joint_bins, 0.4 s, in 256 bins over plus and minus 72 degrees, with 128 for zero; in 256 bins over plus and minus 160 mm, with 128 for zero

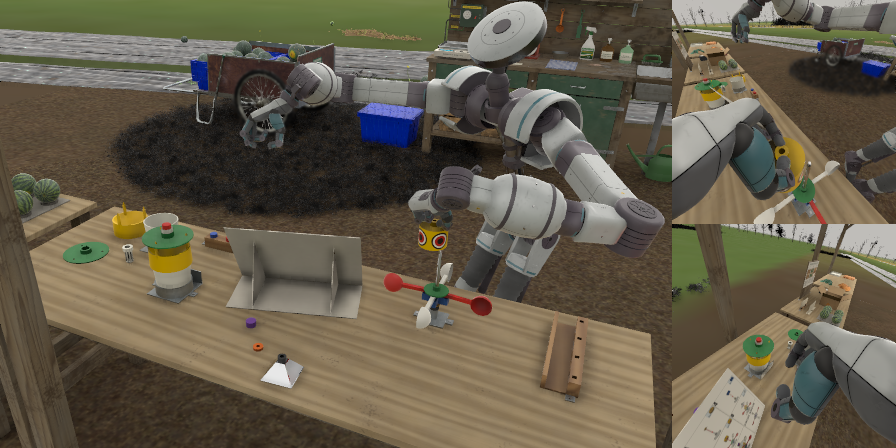R joints 106 49 -73 101 55 -84 92, 829 -216 453, 21 30 -93, 82 -57 0, 20, tips 24 30 133, 25 87 135, 8 54 93. L joints 68 72 -41 110 123 -82 -21, 514 301 354, -44 -21 -87, -42 91 0, 8, tips 24 -38 133, 27 -75 135, 9 -56 79. Torso joints 509. Base. Camera 1397 1494 1085, -39 -80 -45, -90 43 1

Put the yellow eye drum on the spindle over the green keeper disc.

128 128 128 128 128 128 128 44 128 128 128 128 128 128 128 128 128 124 132 129 137 129 134 130 0 128 128 128 128 128 128 128 128 128 128 128 128 128
